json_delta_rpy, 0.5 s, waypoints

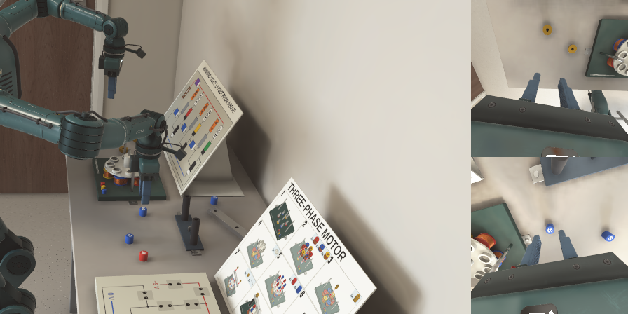R 480 -195 59, -1 1 -100, -2 -100 -1, 36. L 439 281 177, 0 0 -100, -21 -98 0, 37. Base. Camera 188 -1735 896, 30 86 -41, 95 -27 13

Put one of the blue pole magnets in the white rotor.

{"right": {"position": {"x": 0.9, "y": -1.6, "z": -36.9}}, "left": {"position": {"x": 0.0, "y": -0.2, "z": 0.3}}, "base": {"forward": -0.1, "left": -0.1, "turn_left": 0.0}}
